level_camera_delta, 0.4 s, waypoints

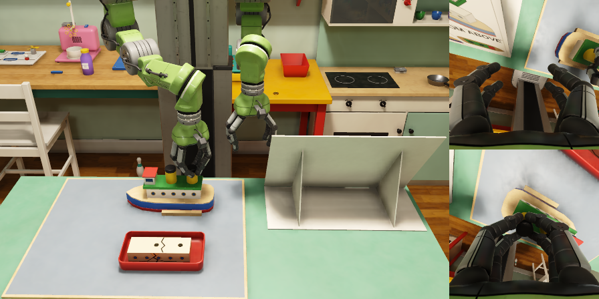R -91 678 1006, 0 100 0, -89 0 -46, 1, tips 18 -8 147, 18 9 147, -18 13 147, -18 -12 147. L 70 628 1069, 0 100 0, -97 0 -23, 79, tips 18 47 147, 18 -47 147, -18 -47 147, -18 47 147. Base. Camera 1585, 0 52 85, 100 0 0

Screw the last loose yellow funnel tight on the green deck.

R500501500499526500499t500511494i500482490m500478490r500520490 L501500500500500500501t500500500m500500500r500500500 B500500500
